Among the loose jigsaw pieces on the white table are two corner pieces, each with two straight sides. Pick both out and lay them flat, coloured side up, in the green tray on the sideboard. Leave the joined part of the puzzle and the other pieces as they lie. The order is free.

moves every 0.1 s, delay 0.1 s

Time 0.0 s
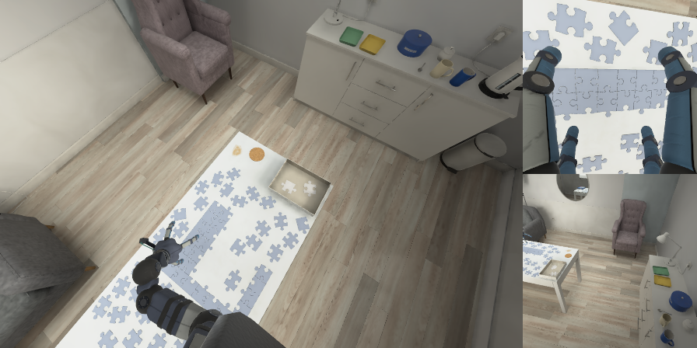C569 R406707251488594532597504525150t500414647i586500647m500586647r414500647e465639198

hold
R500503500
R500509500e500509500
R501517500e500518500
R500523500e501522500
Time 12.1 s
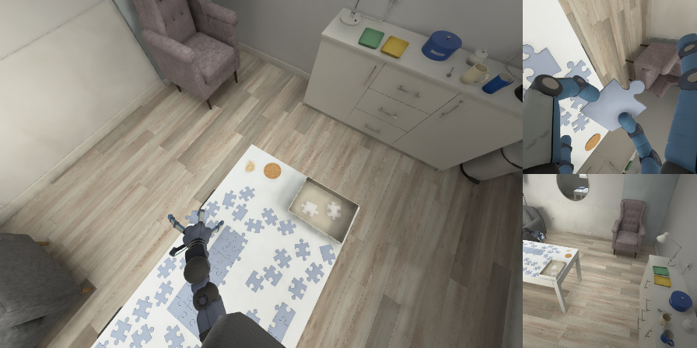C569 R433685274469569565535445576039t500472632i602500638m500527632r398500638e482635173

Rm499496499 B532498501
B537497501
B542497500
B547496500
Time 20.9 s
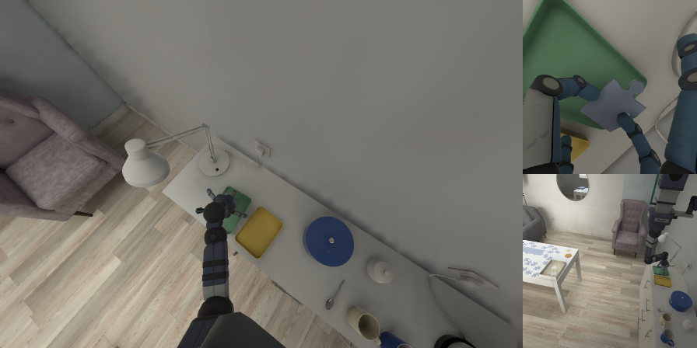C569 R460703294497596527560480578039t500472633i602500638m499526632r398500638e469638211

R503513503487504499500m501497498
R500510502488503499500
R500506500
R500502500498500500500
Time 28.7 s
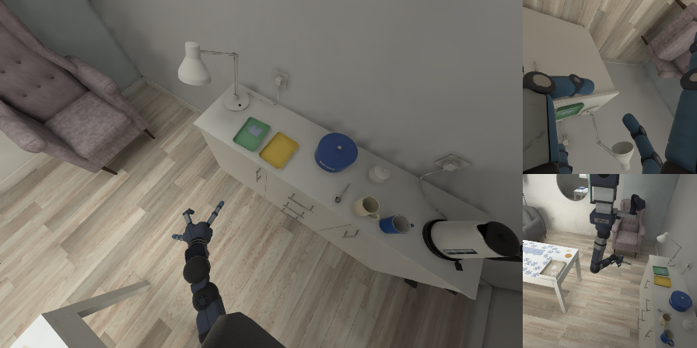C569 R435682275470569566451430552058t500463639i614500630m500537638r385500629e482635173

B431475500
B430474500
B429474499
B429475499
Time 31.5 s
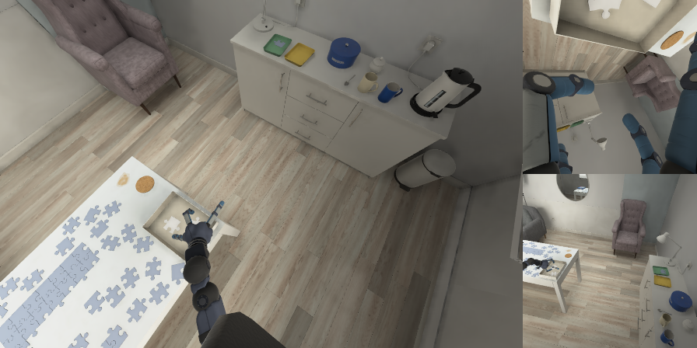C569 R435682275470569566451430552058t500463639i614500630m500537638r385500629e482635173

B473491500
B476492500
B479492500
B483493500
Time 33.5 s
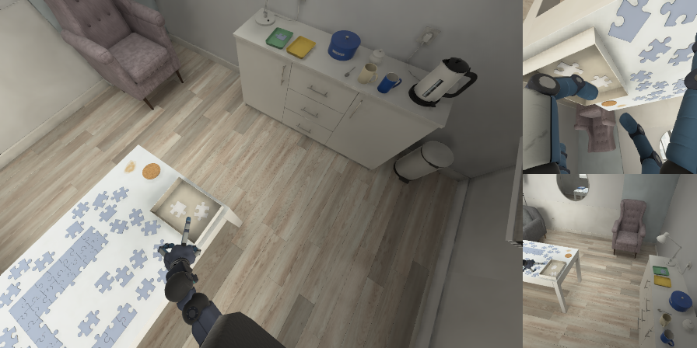C569 R415694245459584535410457500046t500469633i615500629m500531633r386500629e491635179

R479530473498473486500
R484532479498475485500
R489532485497478484500r500500501
R493526492497483485500
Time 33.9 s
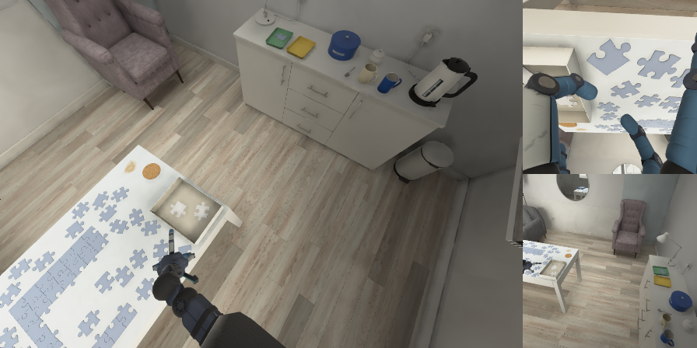C569 R408708235470593519409477466048t500468633i614500629m500532632r386500629e483638189

R496518498497488488500r499500500
R499509499497494493500
hold
hold
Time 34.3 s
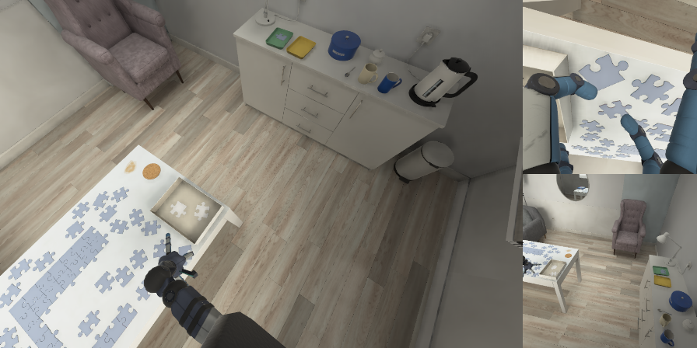C569 R407713234479597512411486456048t500468633i614500629m500532632r386500630e477639193

hold
R496511506498499495500
R493522511495499490500
R491528510494499489500
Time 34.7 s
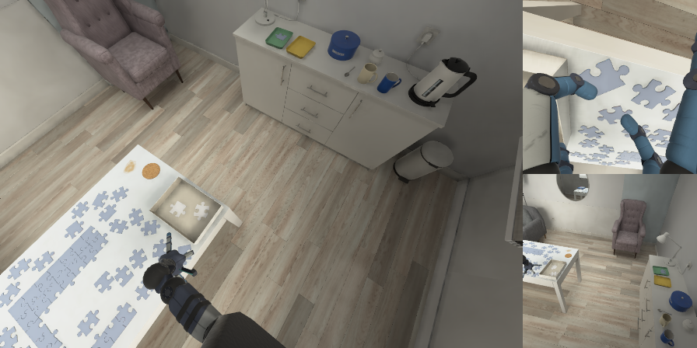C569 R406718236486599509411491456048t500468633i614500629m500532632r386500630e470639197

R497531503494498489500
R500526501495498491500
R500519501496499494500
R500515500498500497500
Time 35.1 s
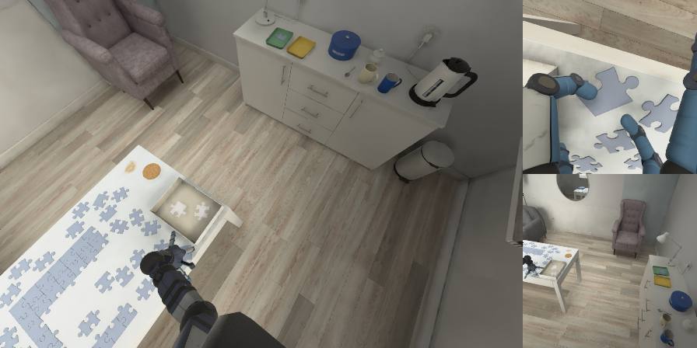C569 R405729237499600501411499454048t500468633i614500629m500532632r386500630e457637205

R500511500
hold
R500501500
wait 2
Rm499500501
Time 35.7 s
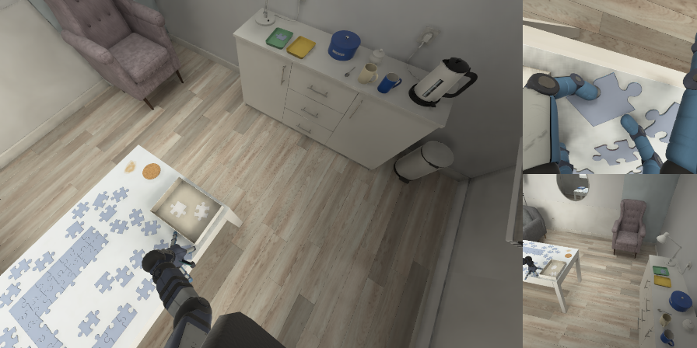C569 R405732237500600500411500454047t500469632i614500629m500531632r386500630e456637206

hold
R500500500t500502501m500497501r499500499
Rt500504501m500496501
R501499500t500504500m500495500
Rt500504500m500495500
R500500500t500505500m500495500
Rt500501499m500498499r499500499
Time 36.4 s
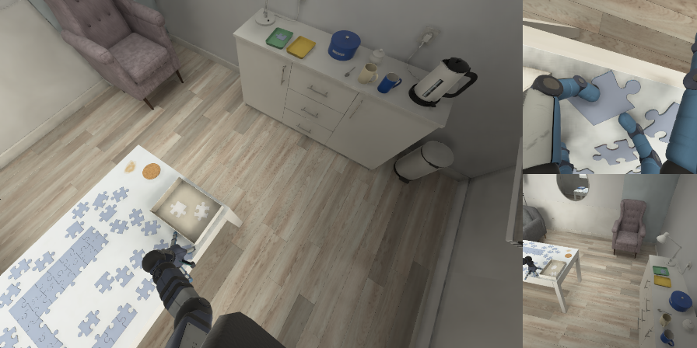C569 R406731237500600500411500454039t500472633i614500629m500527633r387500631e456637206

Rt500502498i495500504m500496498r501500501
Ri494500505r503500502
R500501500t500503499i494500505r503500503
Ri494500504r503500502
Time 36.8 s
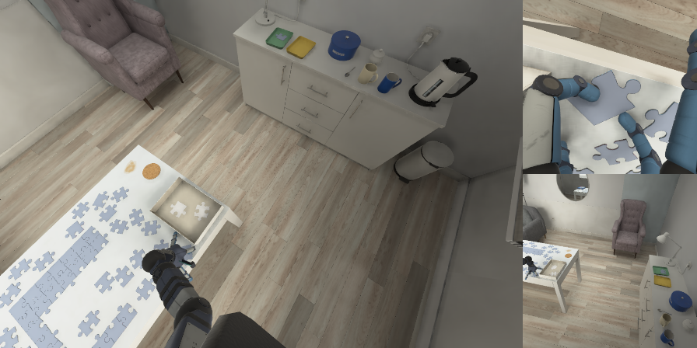C569 R405732237500600500411500454039t500472633i609500633m500527633r390500633e456637206

R500501500i494500504r505500503
hold
Ri498500502r505500504
hold
hold
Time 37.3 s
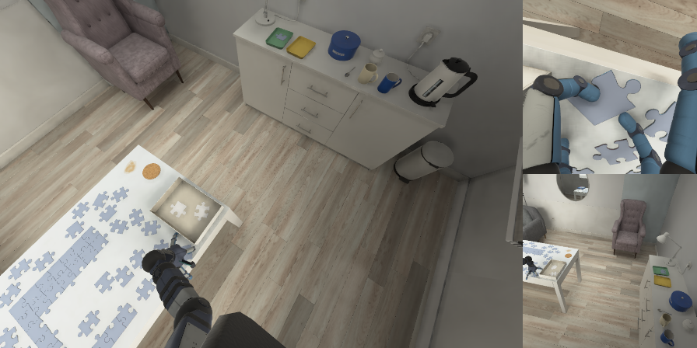C569 R405732237500600501411500455039t500472633i604500637m500527633r393500635e456637206

R500495500
R501489500m499496498r502500501
R502482500502500504500
R503477501505501510500
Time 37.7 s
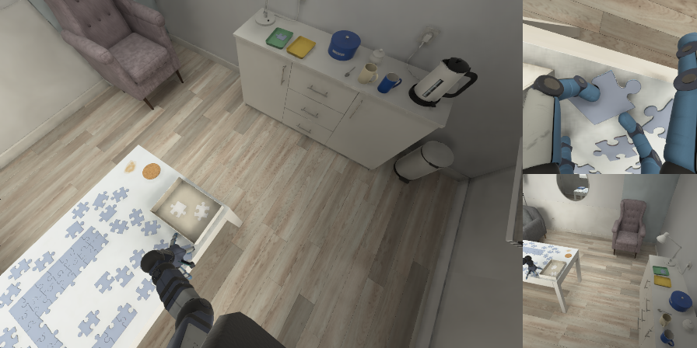C569 R405728237499600501411499454039t500472633i603500638m500527633r396500638e460638203

R506472503508506514500t500503498i499500500r501500501
R507466507509513516500
R510461510508519518500
R513459516507523519500
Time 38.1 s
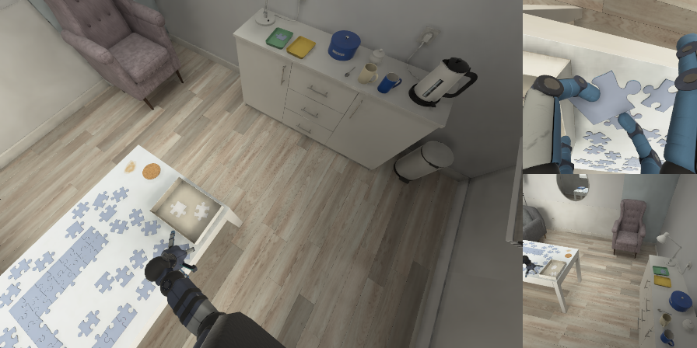C569 R407715239479597514407485466039t500473633i602500638m500528633r396500638e477639192

R518459521506526518500
R521459526506527517500r499500499
R524463531506527516500
R526468535505528515500
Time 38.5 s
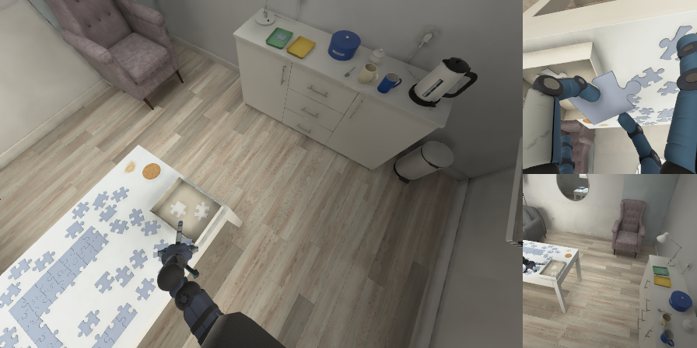C569 R415697250464587534408462499039t500473633i602500638m500528633r397500638e486636181

R528472538504528513500m501495498r501500500
R529477539505527512500
R528483538507524512500
R525488533508521512500
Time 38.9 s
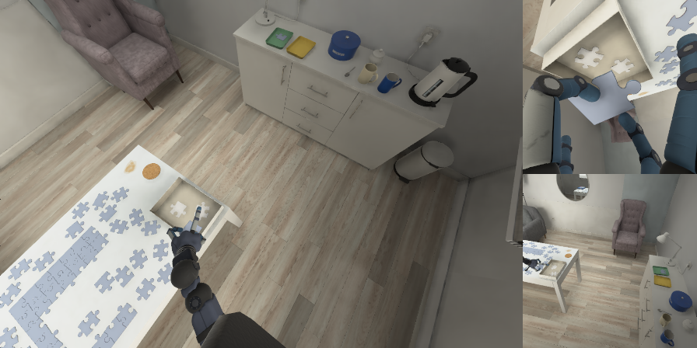C569 R427685266466577554424444531039t500473633i602500638m500528633r398500638e483635175

R516493520506513508500
hold
hold
hold
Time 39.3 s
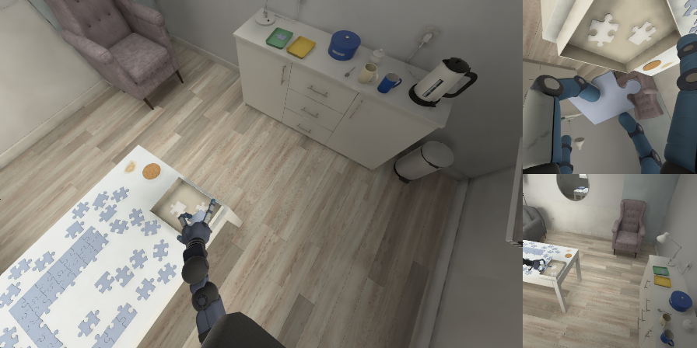C569 R433682274468569564435435538039t500473633i602500638m501528633r398500638e482635173

B501500500
B503501500
B507503500
B511504500
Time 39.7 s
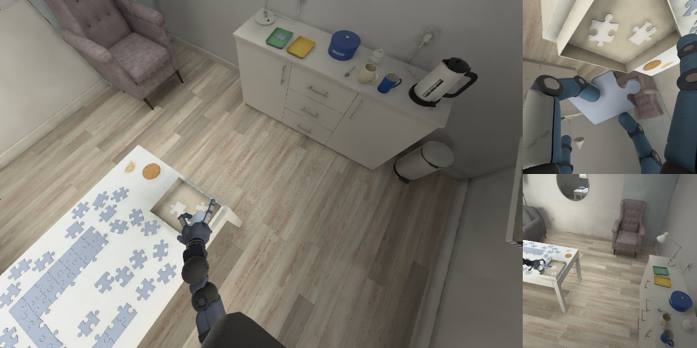C569 R433682274468569564435435538039t500473633i602500638m501528633r398500638e482635174

B514505500
B518506500
B522507501
B525509501
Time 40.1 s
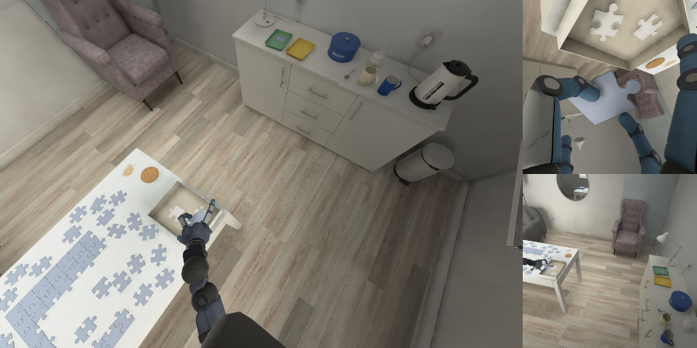C569 R433682274468569564434435538039t500473633i602500638m501528633r398500638e483635175

B528510501
B531511500
B535512500
Rm499495498 B538513501
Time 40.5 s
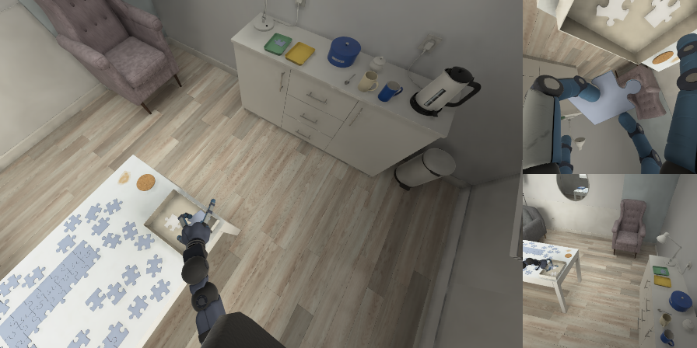C569 R433682274468569564434435538039t500473633i602500638m501528633r398500638e483635175

B541515501
B544516501
B547516501
B549517501
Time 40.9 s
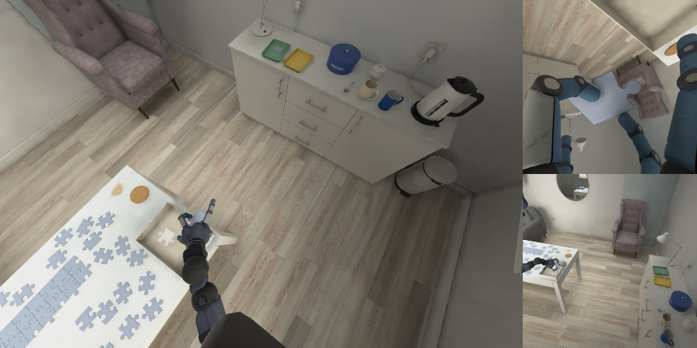C569 R433682274468569564435435538039t500473633i602500638m500528633r398500638e483635176

B552518501
B554519501
B557520501
B559521501
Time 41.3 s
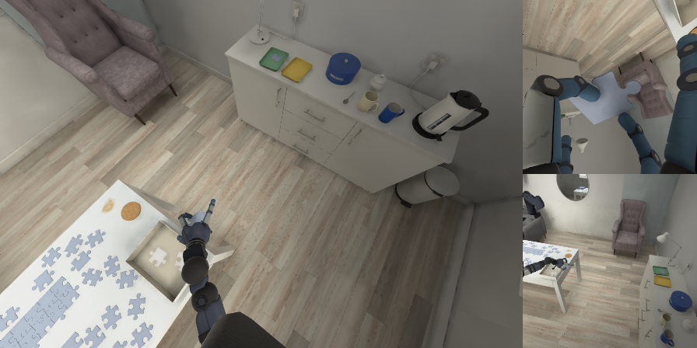C569 R433682274468569564434435538039t500473633i602500638m500528633r398500638e483635177

B561521501
B562522501
B564523501
B566523501
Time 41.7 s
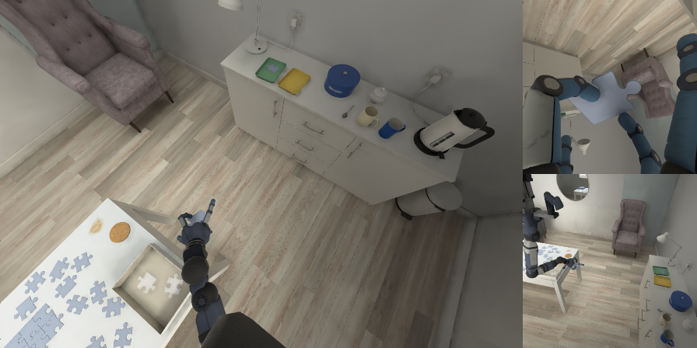C569 R433682274468569564434435538039t500473633i602500638m500528633r398500638e483635177

B567523501
B568524501
B569525501
B570525501
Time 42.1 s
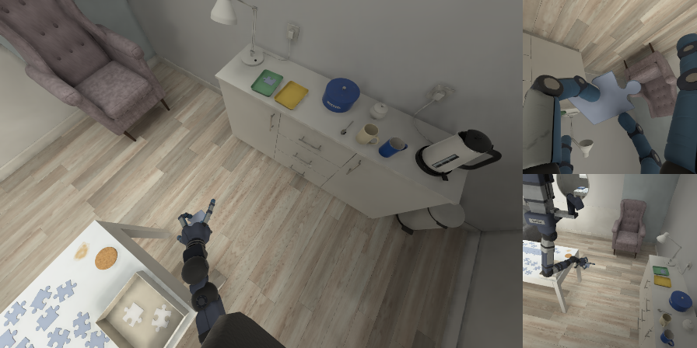C569 R433682274468569564434435538039t500473633i602500638m500528633r398500638e483635177

B571524501
B571525501
B571525501
B571525502
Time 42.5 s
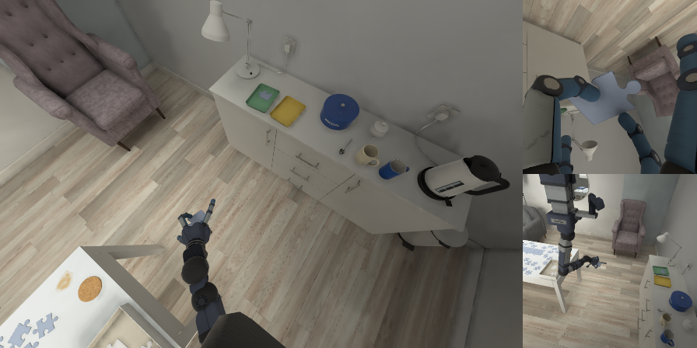C569 R433682274468569564434435538039t500473633i602500638m500528633r398500638e483635177

B571525502
B570525501
B570524501
B569524501
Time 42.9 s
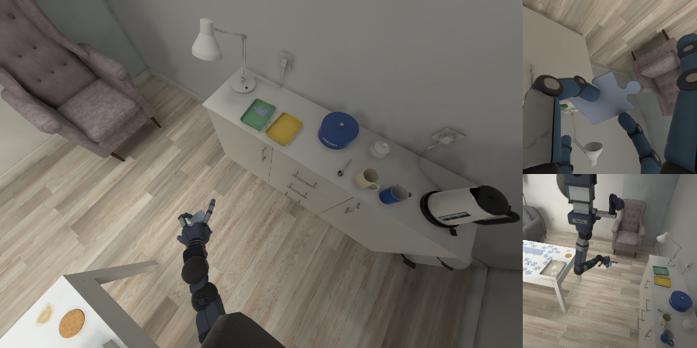C569 R433682274468569564434435538039t500473633i602500638m500528633r398500638e483635177

B568524501
B567524501
B566523501
B565523501
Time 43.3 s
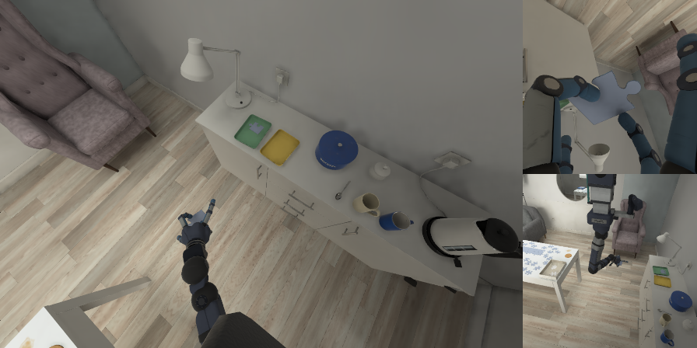C569 R433682274468569564434435538039t500473633i602500638m500528633r398500638e483635177

B563522501
B561522501
B559521501
B557520501
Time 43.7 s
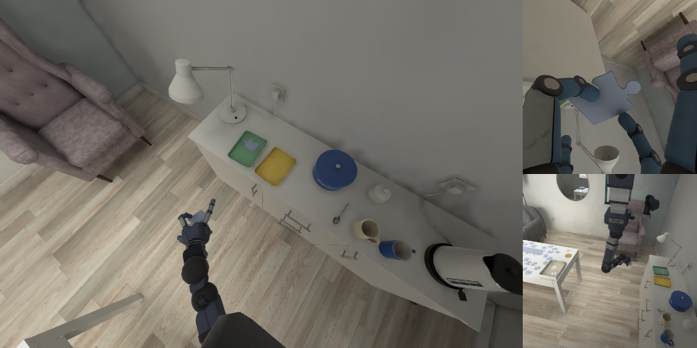C569 R433682274468569564434435538039t500473633i602500638m500528633r398500638e483635177

B555519501
B552518501
B549517501
B547517501
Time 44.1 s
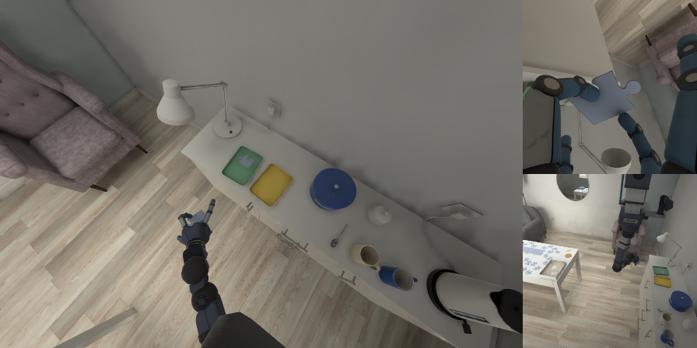C569 R433682274468569564434435538039t500473633i602500638m500528633r398500638e483635176

B545516501
B542515501
B538513501
B535512501
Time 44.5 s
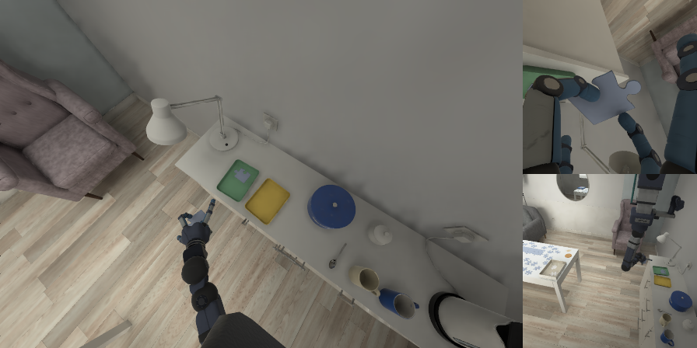C569 R433682274468569564434435538039t500473633i602500638m500528633r398500638e483635175

B532511500
B529510500
B525509500
B522508501
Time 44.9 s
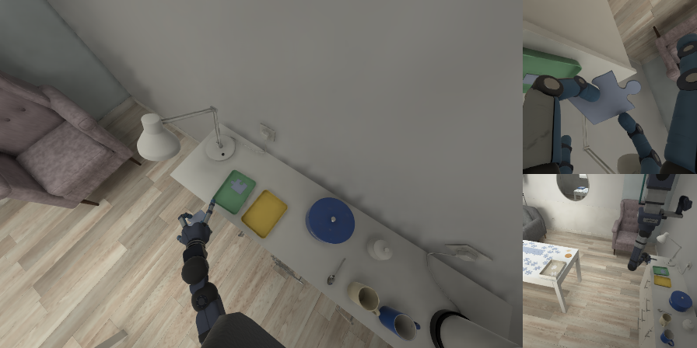C569 R433682274468569564434435538039t500473633i602500638m500528633r398500638e483635175

B518507501
B515505500
B511504500
B508503500
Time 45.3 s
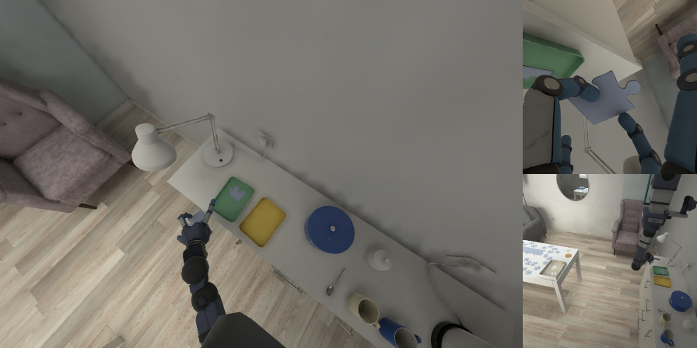C569 R433682274468570564434435538039t500473633i602500638m500528633r398500638e482635174

Rm501495497
hold
hold
hold
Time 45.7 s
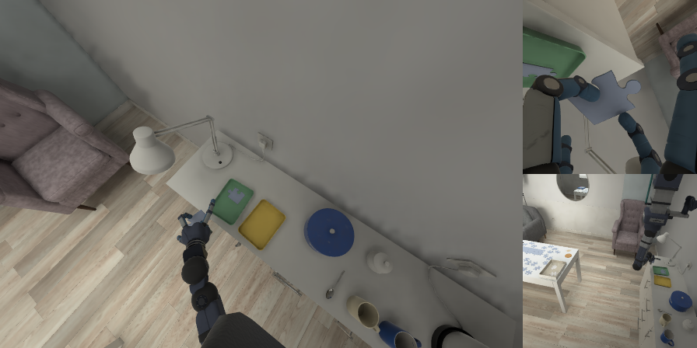C569 R433682274468570564434435538039t500472633i602500638m501527633r398500638e482635173

hold
R511502509492509502500
R522505518485519504500
R526508524486525506500
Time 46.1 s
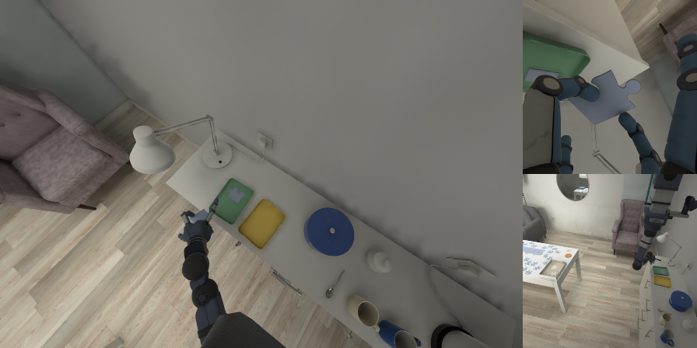C569 R438683277474575560443438553039t500472633i602500638m501527633r398500638e478636177

R529513523488527508500
R529517522488528509500
R527519522487528509500
R523522519485527508500
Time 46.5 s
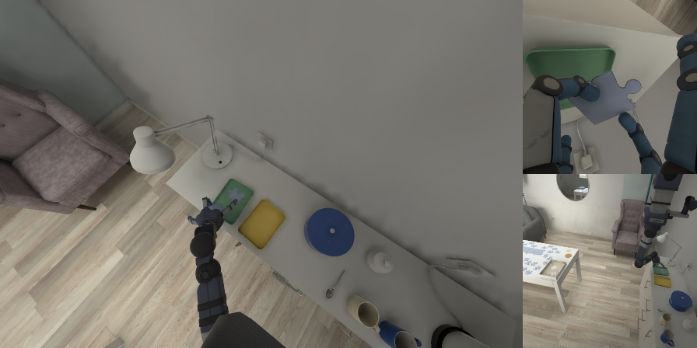C569 R450691287488584553480445581039t500472633i602500638m501527633r398500638e473639188

R520523516483525507500
R515523513482522505500
R510522510482520503500
R506519506484517502500
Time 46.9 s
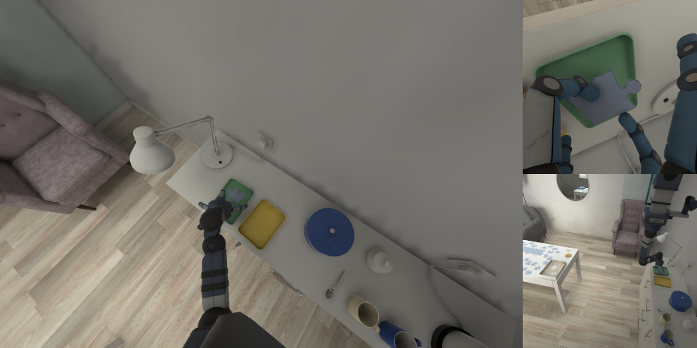C569 R457701292495594533515468594039t500472633i602500638m501527633r398500638e470638206

R503516503485514501500
R502514502486511500500
R500510503489508500500m499495498
R501506501493505500500
